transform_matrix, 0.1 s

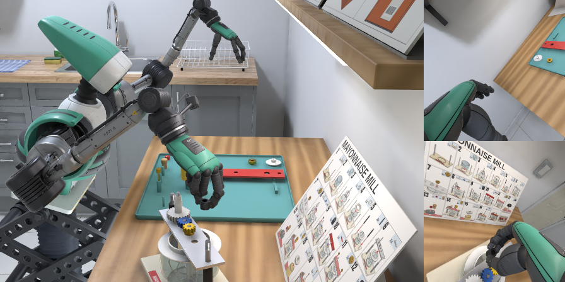R 512 -559 188, 0 2 -100, 86 -51 -1, 9, tips 15 36 124, 24 59 125, 6 61 125, -10 43 56, -22 41 51. L 529 395 293, 0 1 -100, -94 34 1, 96, tips 15 12 123, 21 -106 124, 4 -106 125, -13 -107 122, -28 -104 102. Base. Camera 575 -1439 640, -5 94 -35, 100 5 0
right matrix: 0.511 0.860 0.002 0.512 0.860 -0.511 0.017 -0.559 0.015 -0.007 -1.000 0.188; gripper: 0.009; thumb: 0.015 0.036 0.124; index: 0.024 0.059 0.125; middle: 0.006 0.061 0.125; ring: -0.010 0.043 0.056; little: -0.022 0.041 0.051
left matrix: -0.341 -0.940 -0.003 0.529 -0.940 0.341 0.007 0.395 -0.005 0.005 -1.000 0.293; gripper: 0.096; thumb: 0.015 0.012 0.123; index: 0.021 -0.106 0.124; middle: 0.004 -0.106 0.125; ring: -0.013 -0.107 0.122; little: -0.028 -0.104 0.102
base: 0.000 0.000 0.000

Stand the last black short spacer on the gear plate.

right matrix: 0.540 0.841 0.009 0.519 0.841 -0.540 0.011 -0.616 0.014 0.001 -1.000 0.194; gripper: 0.000; thumb: 0.016 0.047 0.121; index: 0.023 0.054 0.123; middle: 0.006 0.055 0.123; ring: -0.010 0.044 0.056; little: -0.021 0.041 0.051
left matrix: -0.341 -0.940 -0.003 0.529 -0.940 0.341 0.007 0.395 -0.005 0.006 -1.000 0.293
